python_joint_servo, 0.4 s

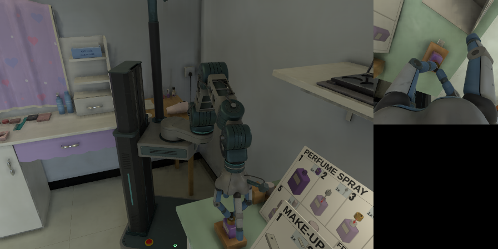R joints 27 44 28 90 1 55 96, 350 -509 116, 3 -12 -99, -98 -21 0, 7, tips 0 -12 157, 97 0 156, 0 14 157, -97 0 156. Torso joints 530. Base. Camera 306 -1122 731, -14 88 -45, 99 16 -1
arm.servo_j([0.479, 0.762, 0.485, 1.571, 0.023, 0.967, 1.672])
arm.gripper.move(0.007)
arm.move_thumb(0.000, -0.012, 0.157)
arm.move_index(0.097, 0.000, 0.156)
arm.move_middle(0.000, 0.014, 0.157)
arm.move_ring(-0.097, 0.000, 0.156)
torso.move(0.530)
base.move(0.000, 0.000, 0.000)

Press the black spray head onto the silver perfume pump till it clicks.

arm.servo_j([0.476, 0.765, 0.500, 1.580, 0.023, 0.943, 1.673])
arm.gripper.move(0.000)
arm.move_thumb(0.000, 0.002, 0.150)
arm.move_middle(0.000, -0.009, 0.143)
arm.move_ring(-0.098, 0.000, 0.156)
